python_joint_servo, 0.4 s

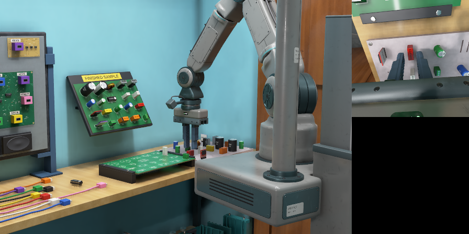R joints 21 37 23 113 -24 35 -86, 522 -21 38, -1 0 -100, 97 25 -1, 22. Torso joints 510. Base. Camera -937 1014 407, 82 -55 -15, -56 -83 0
arm.servo_j([0.359, 0.643, 0.393, 1.979, -0.420, 0.606, -1.508])
arm.gripper.move(0.022)
torso.move(0.510)
base.move(0.000, 0.000, 0.000)

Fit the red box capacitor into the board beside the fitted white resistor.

arm.servo_j([0.346, 0.668, 0.377, 1.981, -0.435, 0.578, -1.495])
